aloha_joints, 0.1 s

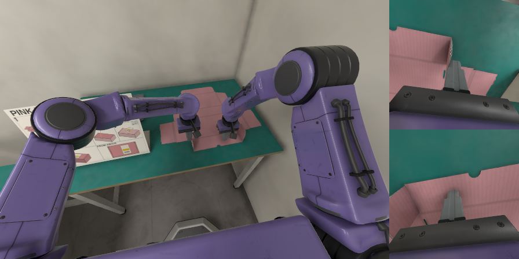R joints 129 0 2 96 8 -39 9, 521 -235 815, 0 0 -100, -7 100 0, 0. L joints 108 -1 57 73 -39 -78 88, 514 -48 866, 0 1 -100, -7 100 1, 0. Torso joints 712. Base. Head -9 52. Camera 123 -12 1422, 61 -10 -78, -16 -99 0
[1.880, -0.025, 0.992, 1.274, -0.675, -1.359, 1.544, 0.00, 2.249, 0.000, 0.029, 1.670, 0.137, -0.675, 0.156, 0.00, 0.712, 0.000, 0.000, 0.000, -0.160, 0.902]

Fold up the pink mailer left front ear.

[1.819, -0.149, 0.988, 1.118, -0.651, -1.370, 1.535, 0.00, 2.237, 0.003, 0.028, 1.662, 0.136, -0.673, 0.153, 0.00, 0.712, 0.000, 0.000, 0.000, -0.160, 0.902]
